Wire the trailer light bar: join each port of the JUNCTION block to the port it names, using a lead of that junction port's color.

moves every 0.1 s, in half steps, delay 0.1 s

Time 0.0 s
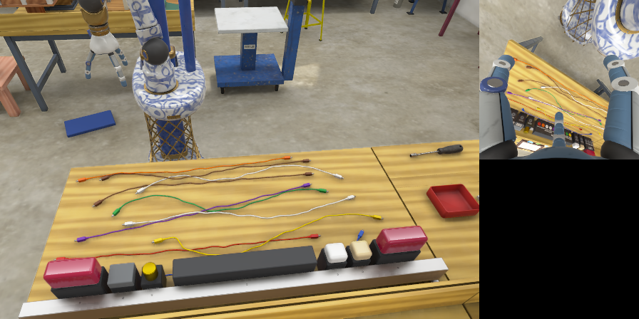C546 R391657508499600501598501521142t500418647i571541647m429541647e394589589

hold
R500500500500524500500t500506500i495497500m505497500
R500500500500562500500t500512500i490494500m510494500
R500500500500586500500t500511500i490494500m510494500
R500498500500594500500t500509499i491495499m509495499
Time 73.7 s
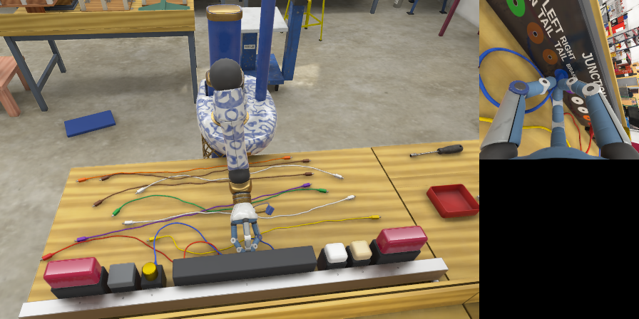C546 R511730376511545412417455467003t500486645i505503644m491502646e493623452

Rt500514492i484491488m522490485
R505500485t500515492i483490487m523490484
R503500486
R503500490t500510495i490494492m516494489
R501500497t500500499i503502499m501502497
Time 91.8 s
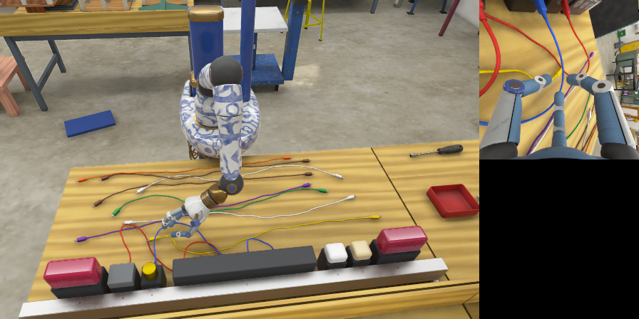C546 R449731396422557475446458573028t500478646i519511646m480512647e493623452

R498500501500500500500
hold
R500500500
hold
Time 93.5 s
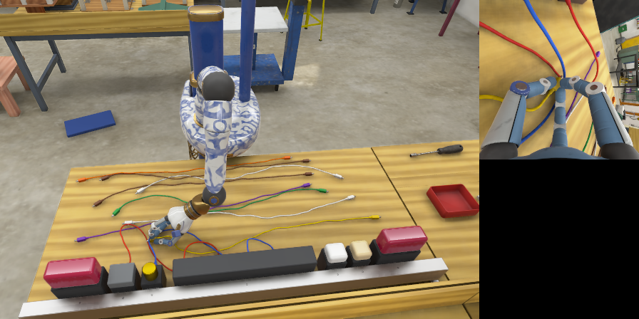C546 R436739394422557475447460574006t500487646i507504643m491509645e488630447

R498506501
hold
R499504503
R499494503
R498480501
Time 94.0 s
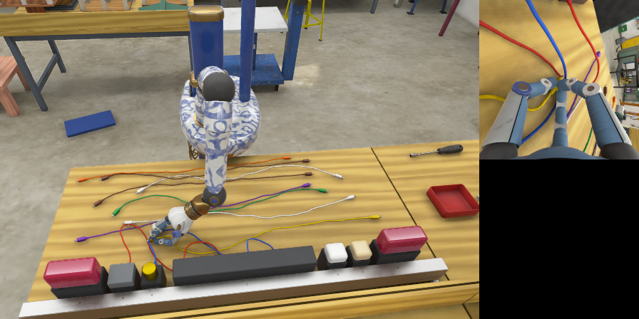C546 R436739394422557475447460574004t500488646i505502643m492510645e488630447

R498462501
R501452502
R501468502
hold
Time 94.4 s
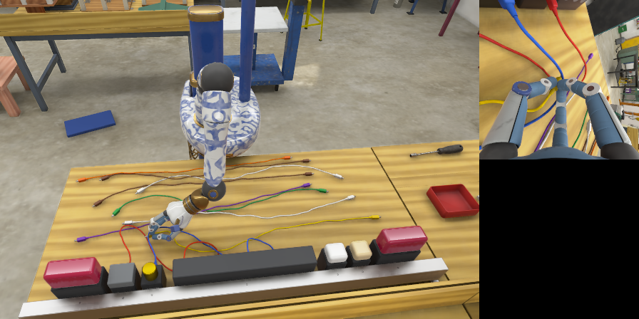C546 R436731394422557475447460574004t500488646i505502643m491510646e487625450

R499498498
hold
R504498501t500507497i498499499m508491496
R526498501t500512494i493496495m513488492
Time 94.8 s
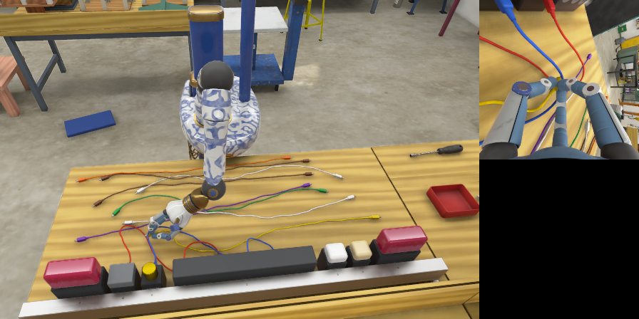C546 R436731394422557475447459574004t500488646i505502643m491510646e487624451

R551496501500498500500i492496495m514488491
R575494501501486502500t500513493i493496495m513487490
R591494503499472503500
R596494506498466501500
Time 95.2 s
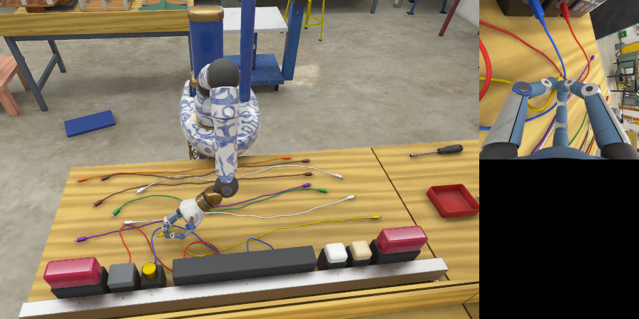C546 R449730394424557469441459570001t500488646i502501641m494510645e491623452

R596494506498464501500t500509496i498500500m507489495
R593494505499464503500
R593494505496466501500
R595494504496466501500
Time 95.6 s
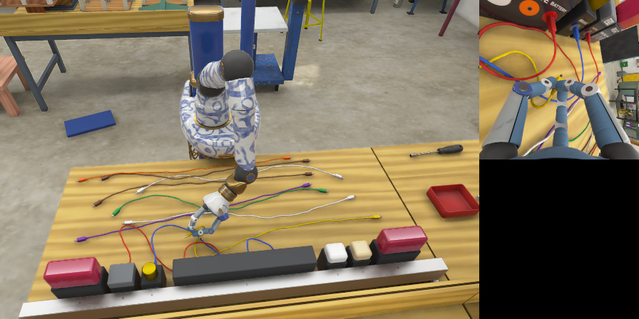C546 R470728394434555449425459552002t500488646i503501642m494510646e500619458

R595492504499464503500
R592492503499464503500
R592492503498466501500
R592494503498466501500
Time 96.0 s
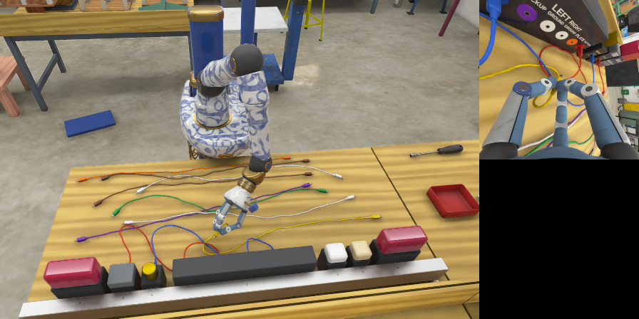C546 R491727394450554432414459531001t500488646i503501642m494510646e507617463

R592494503496464501500
R592492503496464501500
R592492503498464501500
R592492503498464501500
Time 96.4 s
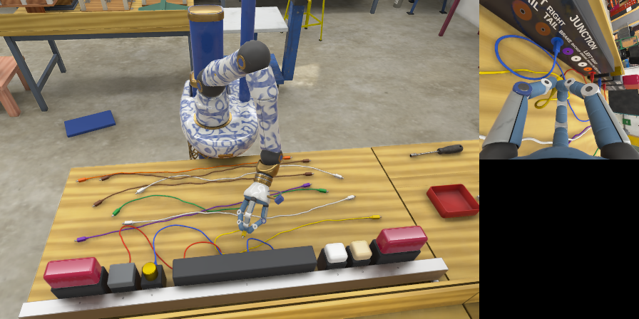C546 R512725395469552420409458508001t500488646i503501642m494510646e513616466

R592492503496464501500i497499498m508489493
R593496498496464501500t500510495i496499498
R591500493498464501500
R587508481498464501500t500512494i495498497m510488492
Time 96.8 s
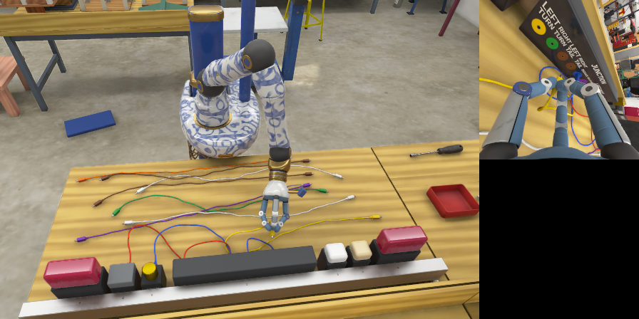C546 R534724394491550414411457484001t500488646i503500642m494510645e516616469

R580516473496466501500t500513493i493497496m511487491
R561522469498474501500
R542524470500484500500
R520514480
